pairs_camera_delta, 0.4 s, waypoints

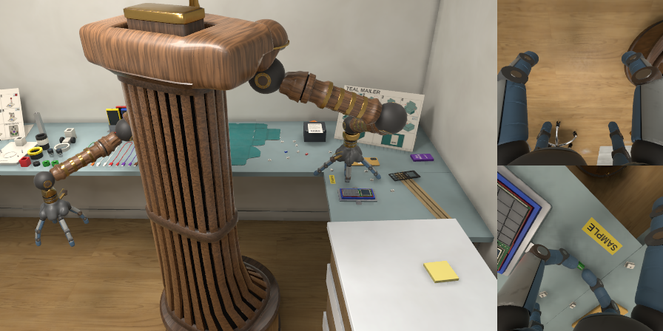R 469 60 1948, 4 85 52, 16 -52 84, 17, tips 0 -18 163, 146 0 157, 0 18 163, -146 0 157. L -859 305 1883, 4 85 52, 75 -37 55, 195, tips 0 110 179, 110 0 179, 0 -110 179, -110 0 179. Base. Camera 1866, -4 -85 -52

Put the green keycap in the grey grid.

R: position x=+0 y=+0 z=+0 grip=-17 thumb thumb_x=+0 thumb_y=+8 thumb_z=+0 index index_x=+1 index_y=+0 index_z=-1 middle middle_x=+0 middle_y=-7 middle_z=+0 ring ring_x=+0 ring_y=+0 ring_z=+0 | L: position x=+0 y=+0 z=+0 | base forward=+0 left=+0 turn_left=+0.0
